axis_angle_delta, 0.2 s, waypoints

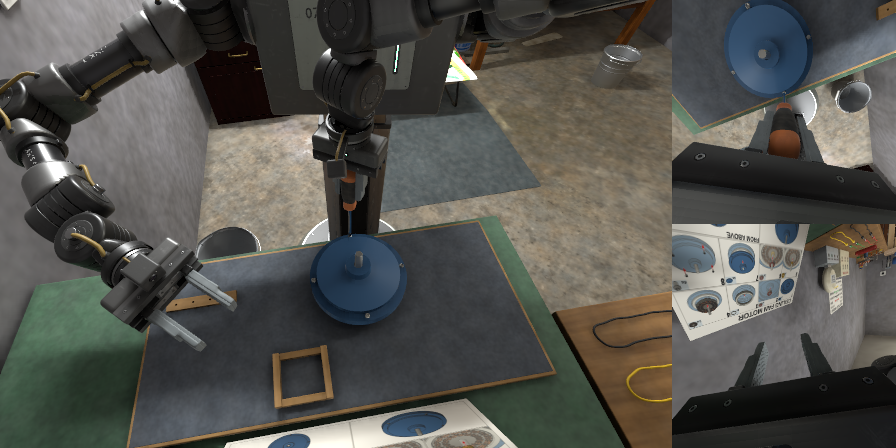R 602 -166 275, 47 88 -6, -88 47 0, 46. L 333 -3 217, 0 0 -100, -40 -92 0, 29. Base. Camera 736 9 672, -58 -6 -81, -5 100 -4

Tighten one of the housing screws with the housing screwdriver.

right position: -0.1 0.0 0.0; rotation: 0.16 -0.96 -0.22 0.1
left position: -0.1 0.0 0.0; rotation: 0.01 -0.01 1.00 30.5; gripper: 0.0
base: 0.0 0.0 0.0
